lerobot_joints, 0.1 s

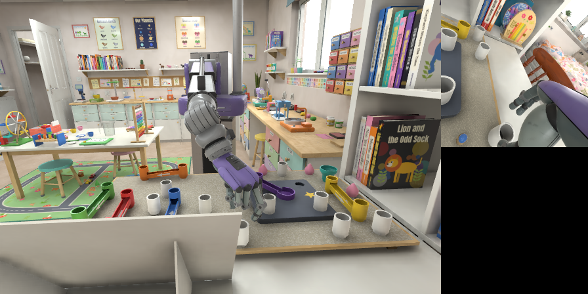R joints -14 81 245 31 -57 -57, 787 282 117, 0 0 -100, 50 87 0, 50, tips 15 15 122, 24 80 123, 6 80 123, -9 32 78, -18 32 70. Torso joints 695. Base. Camera 1247 318 415, -94 -18 -30, -18 98 -2
{"j1.pos": -14.4, "j2.pos": 80.7, "j3.pos": 244.9, "j4.pos": 30.7, "j5.pos": -57.1, "j6.pos": -57.4, "grip.pos": 54, "thumb_x.pos": 15.0, "thumb_y.pos": 14.9, "thumb_z.pos": 121.9, "index_x.pos": 24.1, "index_y.pos": 80.3, "index_z.pos": 123.4, "middle_x.pos": 6.1, "middle_y.pos": 79.8, "middle_z.pos": 122.8, "ring_x.pos": -8.5, "ring_y.pos": 31.6, "ring_z.pos": 78.3, "little_x.pos": -17.9, "little_y.pos": 32.1, "little_z.pos": 70.1, "t1.pos": 695.2, "forward.pos": 0.0, "left.pos": 0.0, "turn_left.pos": 0.0}

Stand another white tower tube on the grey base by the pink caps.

{"j1.pos": -13.7, "j2.pos": 79.9, "j3.pos": 254.4, "j4.pos": 31.2, "j5.pos": -56.5, "j6.pos": -58.6, "grip.pos": 54, "thumb_x.pos": 15.1, "thumb_y.pos": 15.4, "thumb_z.pos": 122.0, "index_x.pos": 24.2, "index_y.pos": 80.5, "index_z.pos": 123.4, "middle_x.pos": 6.1, "middle_y.pos": 79.3, "middle_z.pos": 122.8, "ring_x.pos": -8.5, "ring_y.pos": 30.8, "ring_z.pos": 77.1, "little_x.pos": -17.7, "little_y.pos": 32.5, "little_z.pos": 70.7, "t1.pos": 695.2, "forward.pos": -0.1, "left.pos": 0.2, "turn_left.pos": 0.0}
